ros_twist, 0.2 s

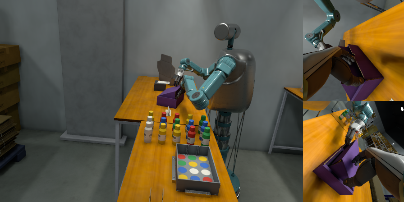R 427 -104 132, 21 13 -97, 1 99 14, 59, tips 15 10 124, 20 84 126, 4 84 126. L 364 87 96, 52 -9 -85, 7 100 -6, 59, tips 15 -10 124, 21 -84 125, 4 -84 125. Base. Camera 19 1764 658, 30 -89 -34, -94 -34 6

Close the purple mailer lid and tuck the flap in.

right_twist: {linear: {x: -0.015, y: 0.000, z: -0.028}, angular: {x: -0.09, y: -0.05, z: -0.01}}
right_gripper: {position: 0.060}
right_thumb: {thumb_x: 0.000, thumb_y: 0.000, thumb_z: 0.000}
right_index: {index_x: 0.000, index_y: 0.000, index_z: 0.000}
right_middle: {middle_x: 0.000, middle_y: 0.000, middle_z: 0.000}
left_twist: {linear: {x: -0.016, y: 0.001, z: -0.011}, angular: {x: 0.00, y: 0.00, z: 0.00}}
left_gripper: {position: 0.060}
left_thumb: {thumb_x: 0.000, thumb_y: 0.000, thumb_z: 0.000}
left_index: {index_x: 0.000, index_y: 0.000, index_z: 0.000}
left_middle: {middle_x: 0.000, middle_y: 0.000, middle_z: 0.000}
cmd_vel: {linear: {x: 0.000, y: 0.000}, angular: {z: 0.00}}
